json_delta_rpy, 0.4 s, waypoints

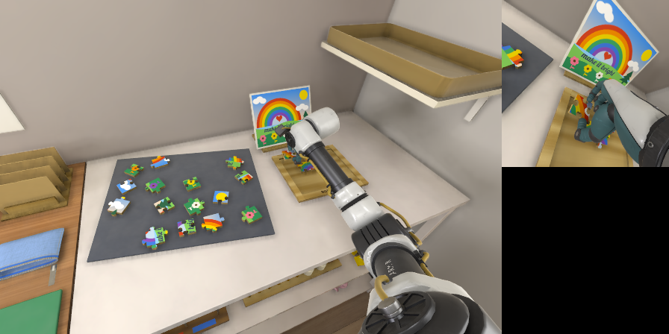R 527 -560 47, -1 0 -100, 90 -44 0, 24, tips 17 20 107, 17 73 108, 6 45 63, -10 42 56, -22 42 51. Base. Head -35 38. Camera 107 -55 579, 58 -45 -68, -58 -81 5

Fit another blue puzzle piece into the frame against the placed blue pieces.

{"arm": {"position": {"x": -53.3, "y": -104.7, "z": -8.5}, "rotation": {"roll": 0.3, "pitch": -0.6, "yaw": 7.7}, "grip": 0.09, "thumb": {"thumb_x": 0.6, "thumb_y": 12.1, "thumb_z": -3.5}, "index": {"index_x": 2.0, "index_y": -12.6, "index_z": -4.3}, "middle": {"middle_x": 0.0, "middle_y": -0.8, "middle_z": 0.7}, "ring": {"ring_x": -0.5, "ring_y": -0.4, "ring_z": 0.5}, "little": {"little_x": 0.8, "little_y": -0.8, "little_z": 0.6}}, "base": {"forward": -0.2, "left": -0.2, "turn_left": 0.0}}
